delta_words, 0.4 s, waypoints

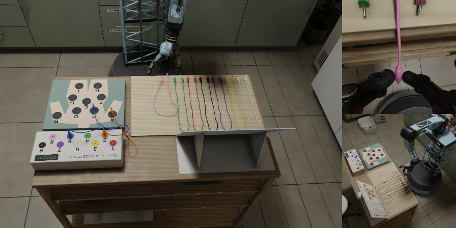R 49 1214 1205, -9 90 -42, -99 -6 10, 10, tips 0 -19 176, 30 96 175, 0 15 178, -30 100 175. Base. Camera 1970, 5 80 60, 100 -6 0

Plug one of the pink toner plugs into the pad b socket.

R right 0 open 12t500495500i500519490m500507500r500517489 B500500500
